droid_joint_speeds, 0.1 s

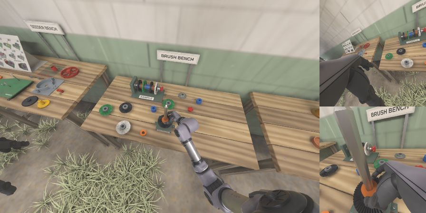R joints 0 4 112 9 -62 55, 530 -244 93, 35 57 -74, 79 -60 -9, 27, tips 15 17 124, 23 74 125, 5 45 62, -12 43 56, -28 41 50. L joints 0 142 119 -62 34 -148, 432 291 461, 0 0 -100, -100 0 0, 96, tips 15 12 123, 26 -105 124, 5 -106 125, -16 -106 122, -40 -102 103. Torso joints 419. Base. Head -27 55. Camera 224 -33 782, 51 -26 -82, -46 -89 0

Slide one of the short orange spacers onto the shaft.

[-0.09, 0.30, 0.21, 0.19, -0.11, 0.16, 0.71, 0.000, 0.000, 0.000, 0.000, 0.000, 0.000, 0.000, 0.000, 0.000, 0.000, 0.000, 0.000, 0.000, 0.000, 0.000, 0.00, 0.01, 0.00, 0.00, -0.01, 0.01, 0.00, 0.000, 0.000, 0.000, 0.000, 0.000, 0.000, 0.000, 0.000, 0.000, 0.000, 0.000, 0.000, 0.000, 0.000, 0.000, 0.000, 0.000, 0.000, 0.00, 0.00, 0.00]
